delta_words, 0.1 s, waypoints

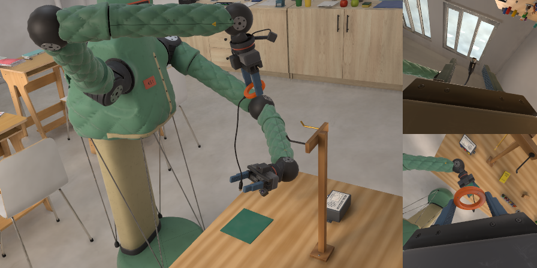R 96 478 1198, 16 99 5, 28 0 -96, 68. L 27 806 1184, -82 -18 -55, 55 5 -83, 60. Camera 1009, -6 46 89, 99 12 0

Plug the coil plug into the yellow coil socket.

R left 1 close 10 L right 0 close 40
